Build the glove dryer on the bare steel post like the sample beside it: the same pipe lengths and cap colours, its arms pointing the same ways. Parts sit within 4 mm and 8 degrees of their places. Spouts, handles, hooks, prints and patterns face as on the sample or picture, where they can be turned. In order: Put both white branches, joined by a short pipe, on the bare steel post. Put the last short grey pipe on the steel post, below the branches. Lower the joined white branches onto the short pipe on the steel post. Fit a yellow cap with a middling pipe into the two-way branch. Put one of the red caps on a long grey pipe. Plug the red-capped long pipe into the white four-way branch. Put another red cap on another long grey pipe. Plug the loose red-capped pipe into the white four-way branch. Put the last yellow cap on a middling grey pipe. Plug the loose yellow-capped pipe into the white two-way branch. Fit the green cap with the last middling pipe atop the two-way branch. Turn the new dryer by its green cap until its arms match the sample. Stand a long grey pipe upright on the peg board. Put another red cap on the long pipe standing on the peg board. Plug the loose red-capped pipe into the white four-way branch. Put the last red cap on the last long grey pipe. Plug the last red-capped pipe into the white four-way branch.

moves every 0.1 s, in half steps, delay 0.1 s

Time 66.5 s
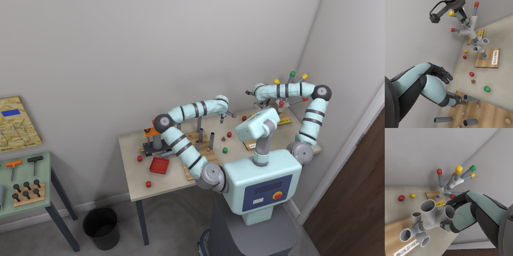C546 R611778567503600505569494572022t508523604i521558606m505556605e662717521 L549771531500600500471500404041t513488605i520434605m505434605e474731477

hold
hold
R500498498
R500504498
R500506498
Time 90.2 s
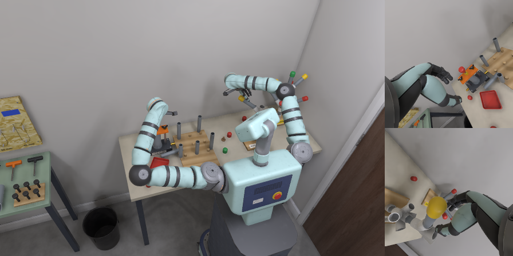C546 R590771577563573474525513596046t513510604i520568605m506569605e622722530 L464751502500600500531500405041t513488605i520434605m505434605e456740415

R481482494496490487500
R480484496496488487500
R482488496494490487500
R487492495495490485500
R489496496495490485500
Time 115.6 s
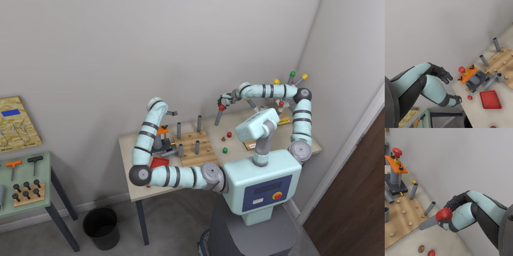C546 R552777563480598491441495581023t513522604i520559605m505558605e649734536 L464751502500600500531500405041t513488605i520434605m505434605e456741415

R550470567486534507500
R550476567486534507500
R551480569486536507500
R553482570486534507500
R559486565487534506500
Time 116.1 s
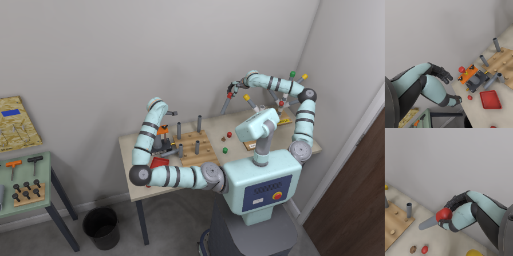C546 R565770583469594487472504596023t513522604i520559605m505558605e654733535 L464751502500600500531500405041t513488605i520434605m505434605e456741415

R566490558485534505500
R574492549483534505500
R580498538483534505500e520500494
R585506523483532505500e529498489
R587510511483532505500
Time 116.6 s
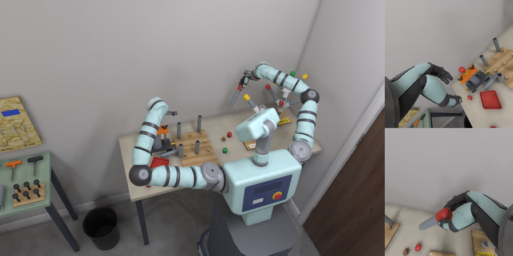C546 R583768598459590483502519598023t513522604i520559605m505558605e658734534 L464751502500600500531500405041t513488605i520434605m505434605e456741415

R588514499481532504500
R588518487479532504500
R586522478477530504500
R582522476477530504500
R582522476477530502500
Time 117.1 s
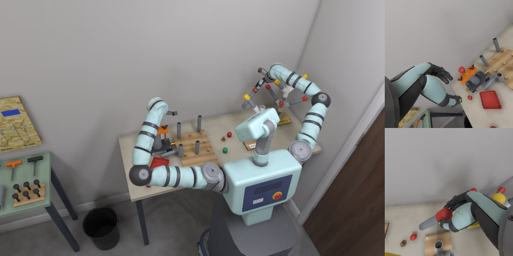C546 R607773597450584480530538588023t513522604i520559605m505558605e671735528 L464751502500600500531500405041t513488605i520434605m505434605e456741415

R581522473477528502500
R583524474475528501500
R583524474473528501500
R581524473473528501500
R579526473473528501500
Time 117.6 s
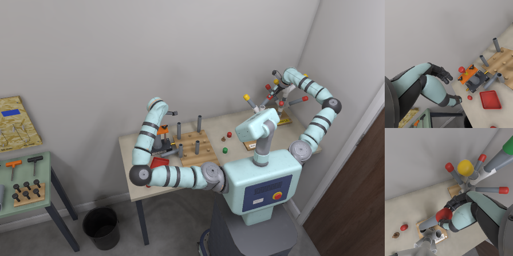C546 R629780590442578477550557565023t513522604i520559605m505558605e683737521 L464751502500600500531500405041t513488605i520434605m505434605e456741415

R573526474475524501500
R562524476479520502500
R538518481484514501500
R517512487490508498500
R506508491496504499500
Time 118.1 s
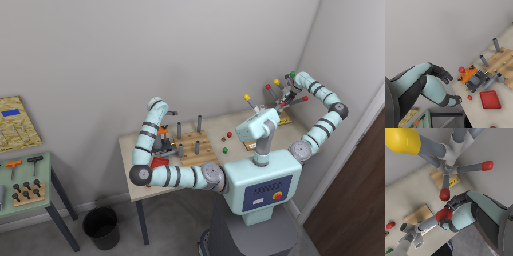C546 R646787584435572474560569540023t513523604i520559605m505558605e689740516 L464751502500600500531500405041t513488605i520434605m505434605e456741415

R503504495
R501500496
R501498496t501519494
hold
hold
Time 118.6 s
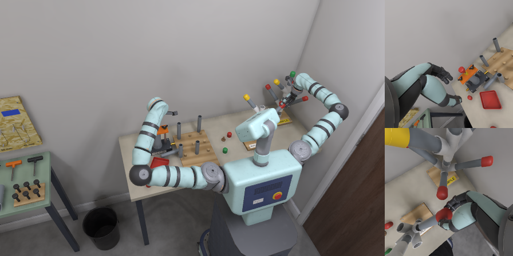C546 R647789583435571474561569538023t513523604i520559605m505558605e690741515 L464751502500600500531500405041t513488605i520434605m505434605e456741415

hold
hold
R498496498
hold
R498498498
hold
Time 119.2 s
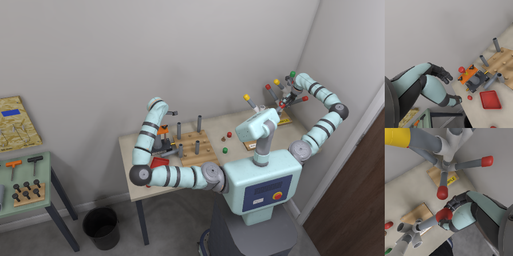C546 R647789583435571474561569538023t513523604i520559605m505558605e690740515 L464751502500600500531500405041t513488605i520434605m505434605e456741415

hold
hold
R499498496
R497500495500502502500
R497502495
R495504495500502502500
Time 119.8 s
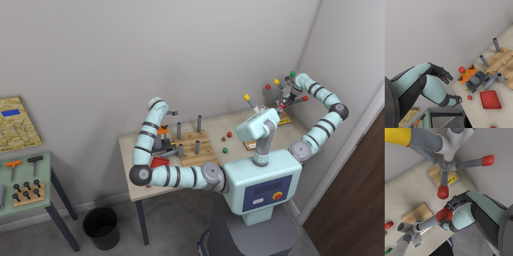C546 R646789583434571474561570537023t513523604i520559605m505558605e690741515 L464751502500600500531500405041t513488605i520434605m505434605e456741415

R493506495
R491506494
R491506494
R491506494t503519494
R495504495
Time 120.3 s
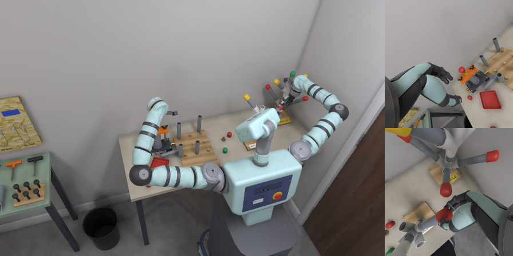C546 R644792582434570475561570537023t513523604i520559605m505558605e690741515 L464751502500600500531500405041t513488605i520434605m505434605e456741415

hold
hold
hold
R502492500
R508486502
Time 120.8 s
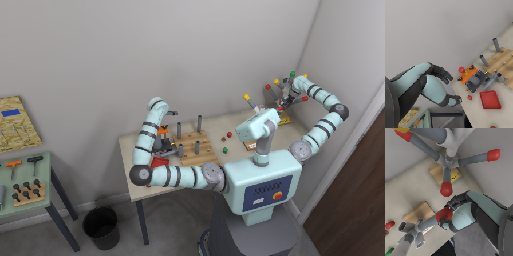C546 R644792582434570475561570537023t513523604i520559605m505558605e690741515 L464751502500600500531500405041t513488605i520434605m505434605e456741415

R510484502
R512486500e496490499
hold
hold
hold
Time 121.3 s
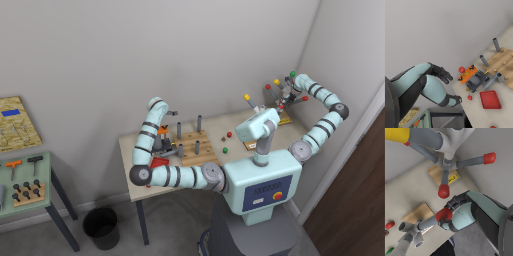C546 R645790582434570475561570537023t514523604i520559605m505558605e690740515 L464751502500600500531500405041t513488605i520434605m505434605e456741415

hold
R500498498
R499500496502500502500
R499502494
R497502493
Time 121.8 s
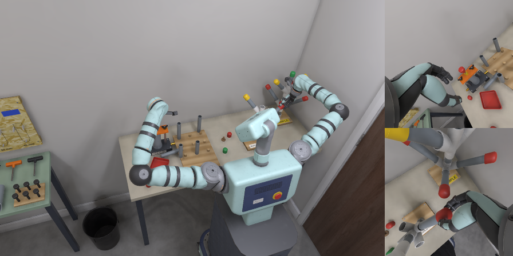C546 R645791582433570475560571537023t514523604i520559605m505558605e690740515 L464751502500600500531500405041t513488605i520434605m505434605e456741415

R495502495
R495504497
R493504496
R493504495
hold
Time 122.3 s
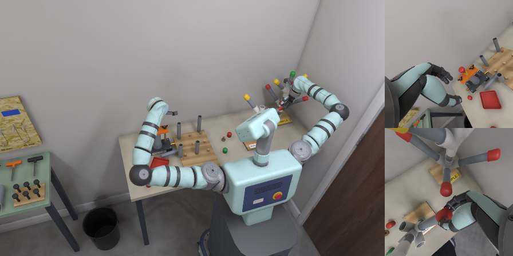C546 R644792581433570475560571537023t514523604i520559605m505558605e690740515 L464751502500600500531500405041t513488605i520434605m505434605e456741415

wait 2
Rt501520493m499493498
Rt502523491i498488497m499491497
R495502497t503533485i498483495m499485495
R491504494t504534483i498482494m500484494
R489506492i498480494
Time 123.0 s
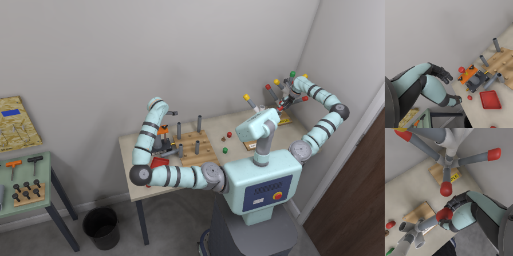C546 R644793581433570476560571537022t513524604i520559605m504558605e690740515 L464751502500600500531500405041t513488605i520434605m505434605e456741415

R487508493i497480494m500483494
R487508493
hold
hold
hold
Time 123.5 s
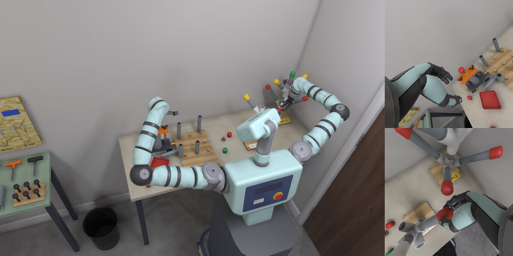C546 R643794581433570476560571537021t513525603i522559605m504559605e690741515 L465751502500600500531500405041t513488605i520434605m505434605e456741415

Rt504534482i495478493m500481492
R487506493t505535482m500480492
R483508493i496478492
R481510492
R482512490
R482514490
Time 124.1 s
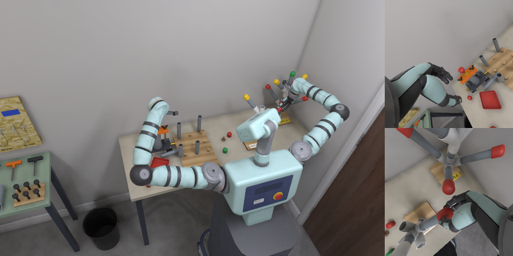C546 R642795581433570476560571537021t514525603i522559605m503558605e690741515 L465751502500600500531500405041t513488605i520434605m505434605e456741415

R482512490
R480512490
R480512490
R483510493
hold
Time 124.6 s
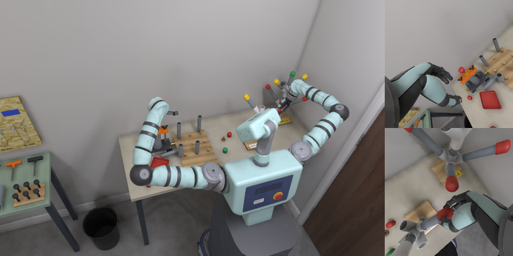C546 R640797580433570476560571537021t514525603i522558605m503558605e690741515 L465751502500600500531500405041t513488605i520434605m505434605e456741415

Ri496480493m501481492
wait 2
R485504493500500498500
R482500490502500492500
R482500490
R483502493500500498500
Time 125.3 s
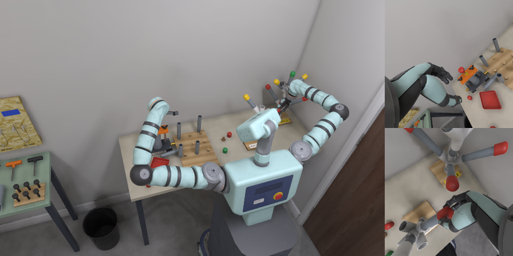C546 R640796579435573477563568538021t514525603i523558605m504558605e690741515 L465751502500600500531500405041t513488605i520434605m505434605e456741415

hold
hold
R493498495t503533484i495481494m501483493 L511500508498500498500
R498494498t502529487i495484495m501485494 L527502520497502493500
Rt502526489i496485496m501486495 L550504536496504487500
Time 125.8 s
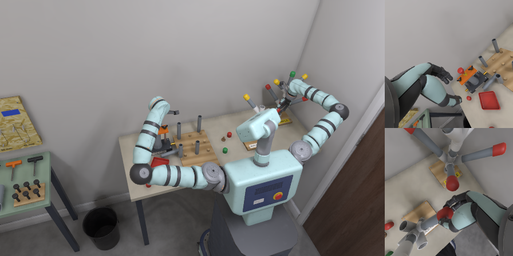C546 R639796579436573477563568538021t514525604i522559605m504558605e690740515 L467751503501600499531499405041t513488605i520434605m505434605e456740416

R498496498t502524491i497486496m500487495 L570506549497504485500
Rt502522492i497487497m500488496 L583506555495504483500
Rt502521493i497488497m500489496 L586504558496504481500
Rt501518494i498490497m501491497 L588506560496504481500
L586508560496504481500
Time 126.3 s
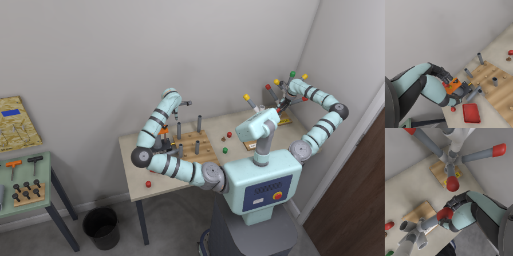C546 R639796580436573477563568538022t514524604i521559605m504558605e690740515 L488753518516599494527490404041t513488605i520434605m505434605e455737434

L586506560496504481500
Rt501516495i498491498m500492497 L586506558498504481500e525488580
L586506558498506481500
L586506560498506481500
L586506560498504481500
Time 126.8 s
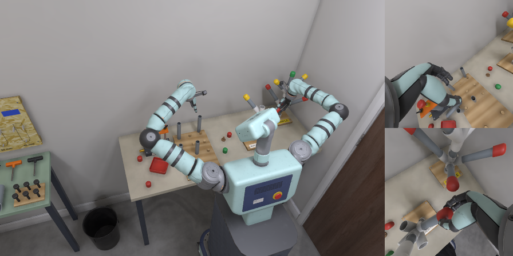C546 R639796580435573477563568538022t514524604i522559605m504558605e690740515 L512755535532594488520481404041t513488605i520434605m505434605e461734457

L586506560498504479500
L584506561498504479500
L584504561498502481500
L584504559498502481500
L586506560498504479500
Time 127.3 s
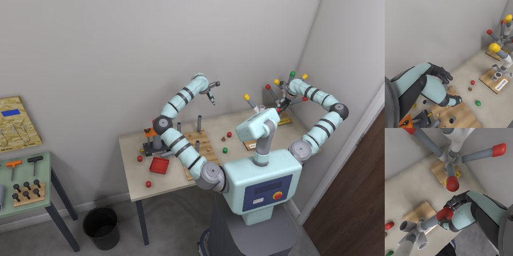C546 R639796580435573477563568538022t514523604i521559605m504558605e690740515 L537757552548586482512473404041t513488605i520434605m505434605e473736479

L586506562500504480500
L584506561500502480500
L584506559500502480500
L584506559500502480500
L583508555499502484500
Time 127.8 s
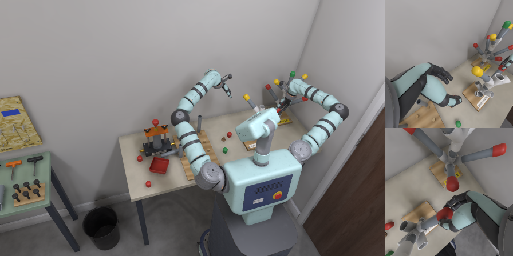C546 R639796580435573477563568538022t514523604i521559605m504558605e690740515 L562759569562575478503469405041t513488605i520434605m505434605e492741496

L576510548500500490500
L557510532503500495500
L536510513
L514506503
hold
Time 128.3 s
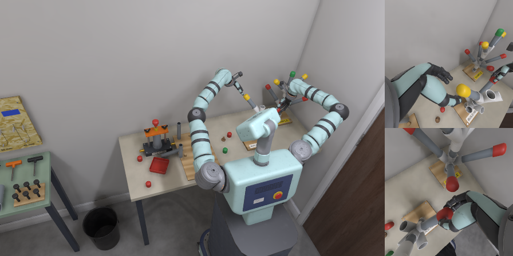C546 R640796580435573477563568538022t514523604i521559605m504558605e690740515 L579763579567571476500468405041t513488605i520434605m505434605e512746504

hold
hold
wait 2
L495496495
L493496493
hold
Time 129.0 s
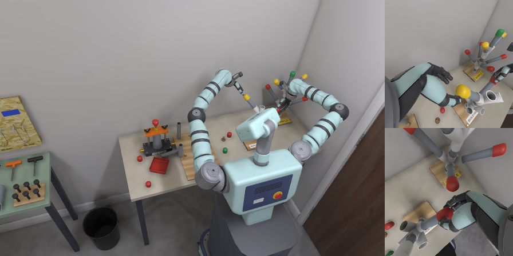C546 R639796580435573477563568538022t514523604i521559605m504558605e690740515 L578763579567571477500469405041t513488605i520434605m505434605e512746504

hold
hold
L507504495
L516512491
L522520490
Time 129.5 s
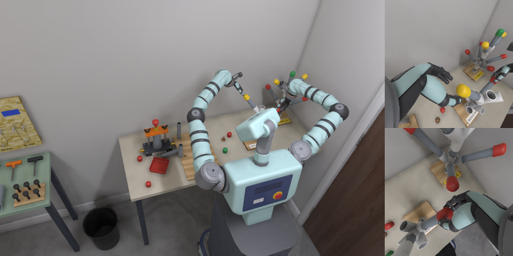C546 R639796580435573477563568538022t514523604i521559605m504558605e690740515 L579763578567571477500469405041t513488605i520434605m505434605e511746504

Ri498492498m501493498 L523522488t500496500i500503500m500503500
L521518488t500495500i500502500m500502500
L514514491t501488498i500505499m500505499
L507506493t500497500i500501500m500501500
L501500494t500501500m500501500
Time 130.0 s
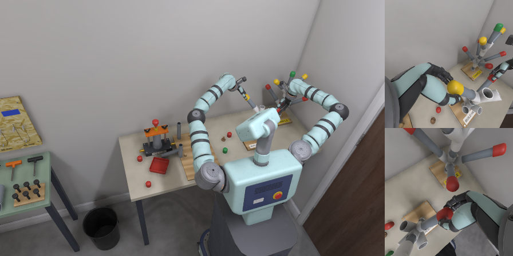C546 R639796580435573477563568538022t514523604i521559605m504558605e690740515 L584769577567571477500469405034t513483604i520437605m505437605e512748505

Lt500505501
Lt500499500i500502500m500502500
Lt500496500i500508500m500508500
Lt500495500i500511500m500510500
Lt500495500i500505500m500505500
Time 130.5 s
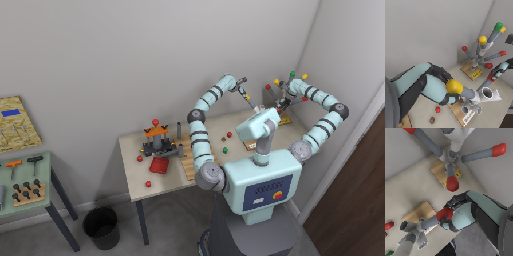C546 R639796580435573477563568538023t514523604i521559605m504558605e690740515 L585770576567571477500469405030t513481605i520439605m505440605e511749505

Lt500499500i500502500m500499500
Lt501490498i499503499m500501499
Lt501483495i499508497m500506497
Lt502478493i499511496m500509496
Lt502480494
Lt502480494i498513497m499510497
hold
Ri499493499m500492498
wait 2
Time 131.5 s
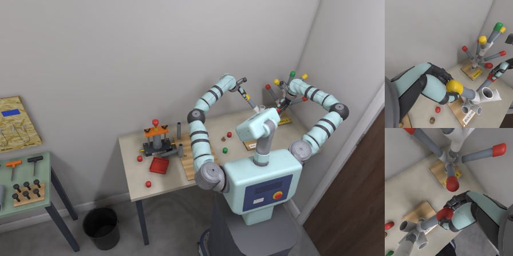C546 R639796580435573477563568538023t514524604i522559605m504559605e690740515 L585770576567571477500469405023t513479604i520442606m505445605e511749505

L500496500500502500500
L502496502500506500500
L501496504500508500500
L501498504500508500500
hold
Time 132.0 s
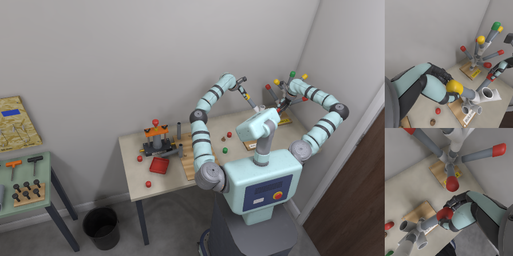C546 R640796580435573477563568538022t514524604i522560606m504559605e690740515 L585769578565571474496469405023t513479604i520443606m504445605e514749506

hold
hold
Rt501517494i498492498
L498496498500502498500
hold
L500498498500502500500
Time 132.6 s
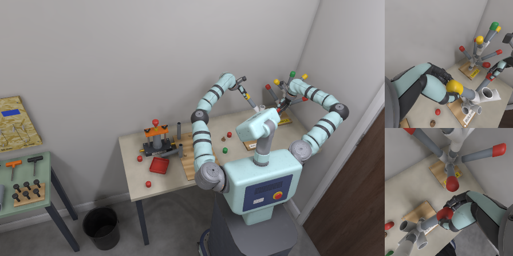C546 R639796580435573477563568538022t514524604i522559606m504559605e690740515 L585770578566570473494469405023t513479604i520443606m504445605e516750506

hold
L498496498
hold
hold
hold
R497498495t500509498i499496499m500495499 L499498496t501489498i499506499m500504499
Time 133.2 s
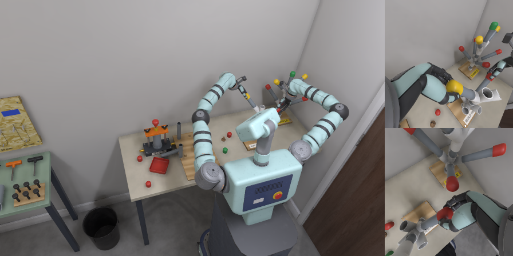C546 R639796580435573477563568538022t514524604i522560606m504559605e690740515 L586770578565571472494469405023t513479605i520442606m504445605e517750506

Rt500499500i500499500m500499500 Lt500501500i500501500m500501500
Ri500501500m500501500 Li500499500m500499500
R496496497t500499500i500502500m500502500 Lt500501500i500498500m500498500
R498496498t500499500i500503500m500503500 L497496495t500501500i500497500m500497500
R502492498t500498500i500503500m500503500 L495492497t500502500i500497500m500497500
R510484502t500491500i499505500m501506500 L486482499t500507500i500493500m500492500
R519474506502498498500i499503500m501504500 L473472501t500506500i500495500
R521466506507494497500t499493501i498502500 L456468495t500504500m501494500
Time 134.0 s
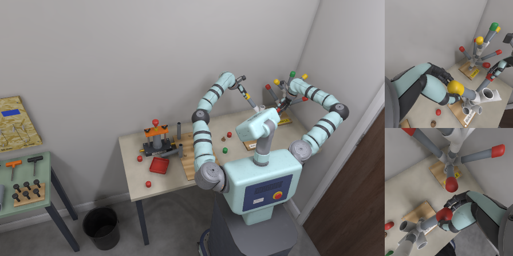C546 R640795580435573477563568538031t514520604i522564606m504563606e690740515 L584768579565570472493469405032t512483605i520438606m504441605e517749506

R515462505511490496500m501500500 L442468484e459484490
R507458504518484493500 L423472464
R500454500522478492500 L410478450
R496454499524476491500 L403480442501500506500
R494456499522476490500 L404480440502498513500
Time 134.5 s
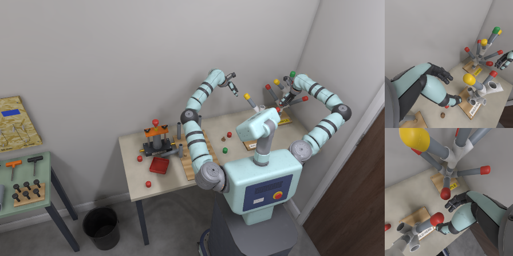C546 R645785582442578479560559554040t513513605i520566606m505566606e692739512 L567761573565571473494469405040t512487605i520434606m505435605e500746501

R494454499522474490500 L406482439503496517500
R496456499522474490500 L408484439502496521500
R494456499520474490500 L406486439502496523500
R492454498520472490500 L406486439502496523500
R492456498518472489500 L407484437504496521500
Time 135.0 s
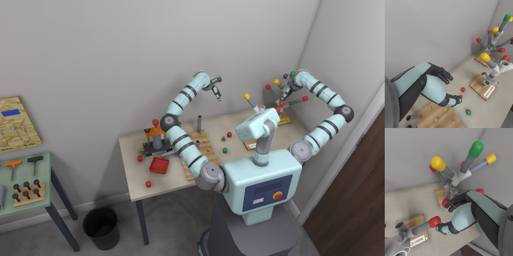C546 R644774583455588483549540578040t513513605i520566606m505566606e693738509 L541758558554581478503472404040t512487605i520434606m505435605e478741487

R492456498518472489500 L409484435504494521500
R490454498518472489500 L409486435504494521500
R490456498516470489500 L409488433504494523500
R492456500515470487500 L410488431504494523500
R492456500515472487500 L412488431504494521500
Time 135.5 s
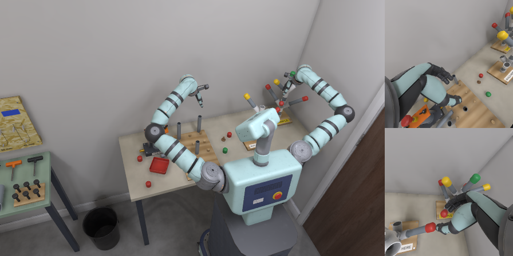C546 R642763583468594488528521594040t513513605i520566606m505566606e693737508 L516755541538591484513478403040t512487605i520434606m505435605e464738467

R490456498515470487500 L414488430506494522500
R490456498513470486500 L414488428506494522500
R490458500513470488500e489484506 L414488428504494521500
R490458500511470488500 L414490428504494521500
R488458500511468486500 L414490428506494522500
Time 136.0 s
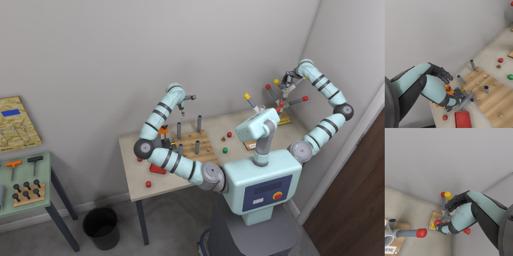C546 R640751584483598494501506600040t513513605i520566606m505566606e691734509 L491753523521598492523487404040t512487605i520434606m505435605e456737443

R487458502509470485500 L416490430506492520500
R487460502507472485500 L419490433506492520500
R487464502507474487500 L425490436507494518500
R490470500506480491500 L444492452504496513500
R494474499503488495500 L463494468
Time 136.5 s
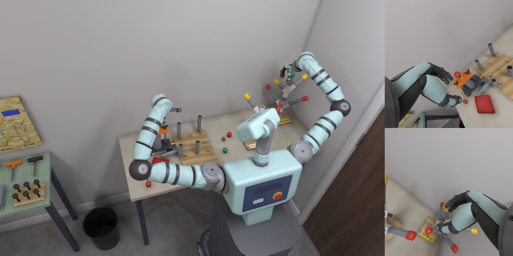C546 R637741585498600499474501597040t513513605i520566606m505566606e687731513 L468751505503600500530499405040t512487605i520434606m505435605e455740418

R498486502500494498500 L483496484
hold
R502498498
hold
hold
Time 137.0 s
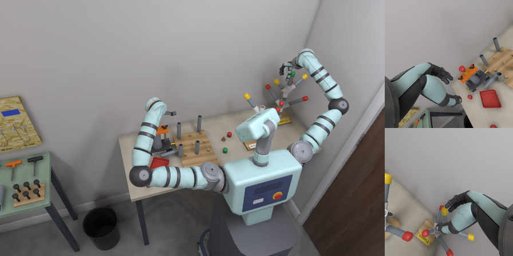C546 R636738586500600500468500595040t513513605i520566606m505566606e685730514 L463751501501600500531499405040t512487605i520434606m505435605e456740414

hold
L502496498
L504496499
R502498498
L502498498
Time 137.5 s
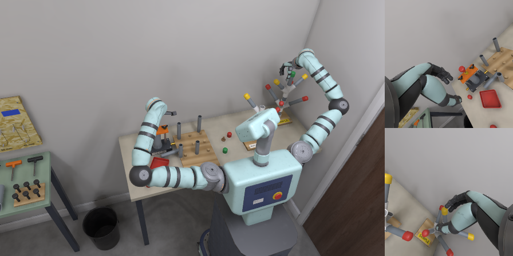C546 R636738586500600500468500595040t513513605i520566606m505566606e685730514 L463750501500600500531499405040t512487605i520434606m505435605e456740414

hold
hold
B500503502
B501510506
B501521512
